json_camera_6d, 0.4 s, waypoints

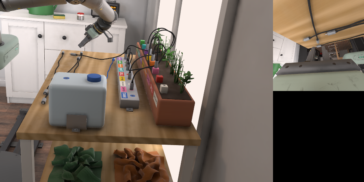R -294 -250 1613, -72 57 40, -24 34 -91, 23. Base. Camera 470, 10 -92 -37
{"arm": {"position": [-0.294, -0.250, 1.613], "rotation": [0.652, 0.750, 0.109, -0.238, 0.339, -0.910], "gripper": 0.023}, "base": [0.000, 0.000, 0.000]}

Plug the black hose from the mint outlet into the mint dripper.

{"arm": {"position": [-0.303, -0.226, 1.627], "rotation": [0.611, 0.781, 0.125, -0.247, 0.338, -0.908], "gripper": 0.023}, "base": [0.000, 0.000, 0.000]}
